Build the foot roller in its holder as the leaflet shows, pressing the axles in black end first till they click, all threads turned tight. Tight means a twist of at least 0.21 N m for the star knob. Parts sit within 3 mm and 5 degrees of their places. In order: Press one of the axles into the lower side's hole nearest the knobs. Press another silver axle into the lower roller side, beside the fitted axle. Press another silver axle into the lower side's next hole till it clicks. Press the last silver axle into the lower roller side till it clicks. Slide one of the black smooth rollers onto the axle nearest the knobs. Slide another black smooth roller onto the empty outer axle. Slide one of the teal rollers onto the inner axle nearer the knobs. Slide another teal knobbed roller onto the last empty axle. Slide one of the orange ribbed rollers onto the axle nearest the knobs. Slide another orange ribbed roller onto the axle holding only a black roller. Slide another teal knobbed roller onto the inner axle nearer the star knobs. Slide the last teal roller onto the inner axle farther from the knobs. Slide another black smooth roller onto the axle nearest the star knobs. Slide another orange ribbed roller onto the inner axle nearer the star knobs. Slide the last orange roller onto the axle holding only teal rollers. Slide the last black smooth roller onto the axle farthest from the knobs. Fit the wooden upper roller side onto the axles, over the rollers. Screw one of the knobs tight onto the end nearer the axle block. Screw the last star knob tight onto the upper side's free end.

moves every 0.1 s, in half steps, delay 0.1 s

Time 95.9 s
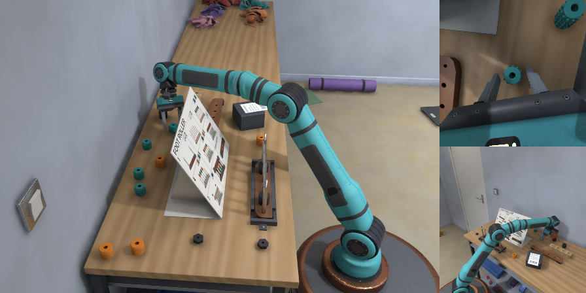C535 R449736618511591461404500473056

R501496498500500500460
R501498498500500500490
R501498498500500500490
R501498498500500500490
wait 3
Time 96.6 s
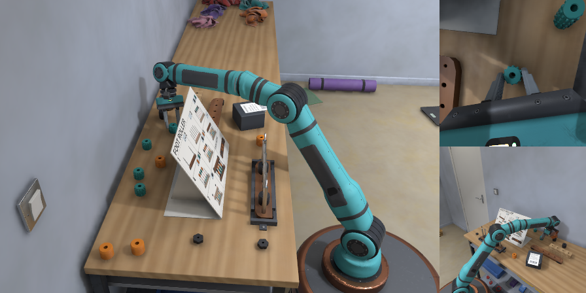C535 R449736618511591461404500473038

hold
R514470496500498500500
R529442492500494500500
R563424485500486500500
R594426478500480500500
R615434474500476500500
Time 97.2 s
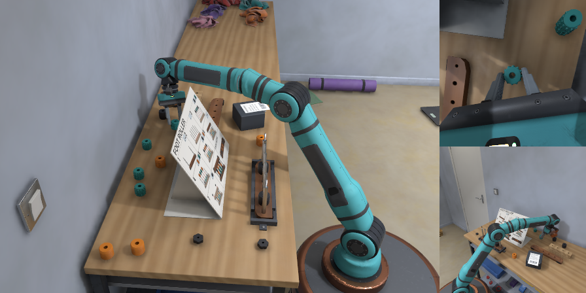C535 R453729617512591461405500470038

R623436471500474500500
R623438471500472500500
R624440471501472498500
R625440472501472498500
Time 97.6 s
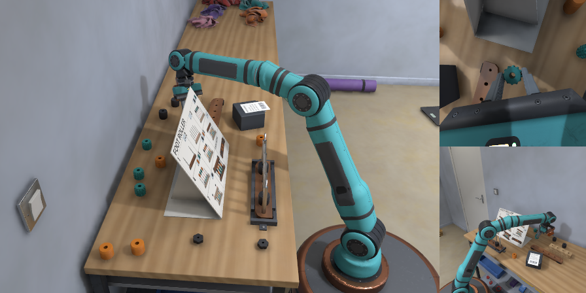C535 R473719613517591463410499456038

R626438472501474498500
R624438471500474500500
R624438470500472500500
R623440463500472500500
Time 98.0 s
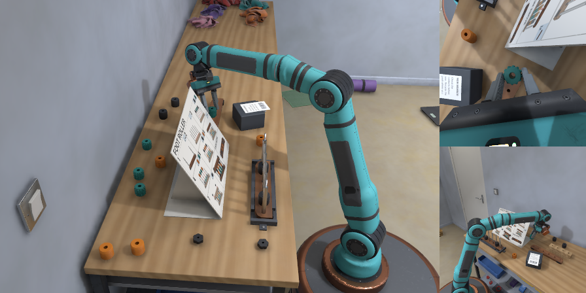C535 R494709608523591466418500443038

R620440458501470498500
R615444445501470498500
R608446433501468499500
R600452418500466500500
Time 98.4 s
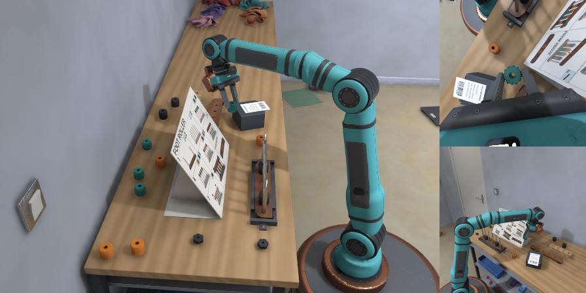C535 R514700602528591471429500430038

R588456404500466500500
R573464391500466500500
R559472383500468500500
R544480373500470500500
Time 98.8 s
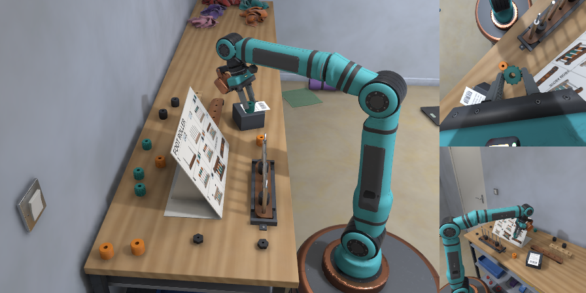C535 R529692587533591477444500417038

R532486368500470500500
R520490366500472500500
R511494365497472499500
R508496365497474499500
